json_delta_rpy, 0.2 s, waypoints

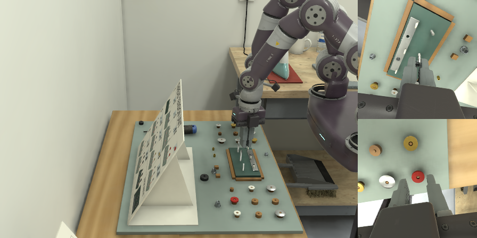R 318 -263 59, 0 0 -100, 0 -100 0, 32. L 377 16 102, 1 0 -100, 97 25 1, 8. Base. Camera 604 1219 781, -1 -90 -44, -100 1 0

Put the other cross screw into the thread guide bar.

{"right": {"position": {"x": 0.0, "y": -0.3, "z": 0.0}}, "left": {"position": {"x": -14.7, "y": 9.7, "z": -0.7}, "rotation": {"roll": -0.1, "pitch": 0.5, "yaw": 24.5}, "grip": 0.00}, "base": {"forward": 0.0, "left": -0.1, "turn_left": 0.0}}
